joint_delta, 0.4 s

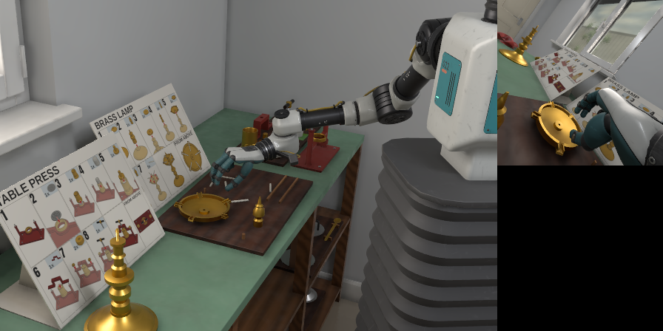R joints -7 47 83 125 -25 -84, 472 -405 92, 57 20 -80, 75 28 60, 32, tips 15 23 124, 24 70 125, 6 70 125, -10 41 66, -21 39 59. Torso joints 443. Base. Camera 600 1090 834, -12 -90 -41, -99 11 5

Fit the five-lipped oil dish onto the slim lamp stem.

R530488372643359318500t500500500r500500500l500500500 B500500500
